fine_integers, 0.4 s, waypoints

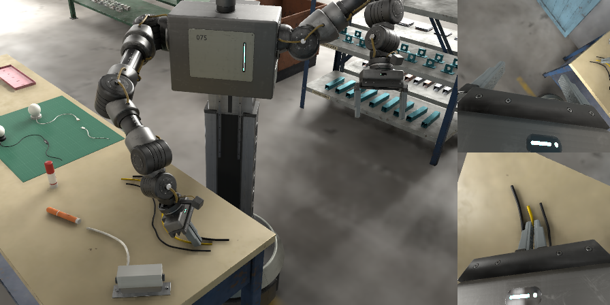R 625 23 865, -2 46 -89, 100 4 0, 5. L 355 491 1172, 60 6 -80, 9 -100 -1, 110. Camera 1527 261 1784, -82 -14 -56, -17 99 1
62462,2253,86524,-19150,-19900,-4644,461,35534,49088,117220,-29416,-1268,-9866,11000

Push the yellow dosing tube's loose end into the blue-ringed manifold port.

63163,2944,100678,-24316,-17328,-5800,7,35571,49095,117215,-29412,-1287,-9858,11000
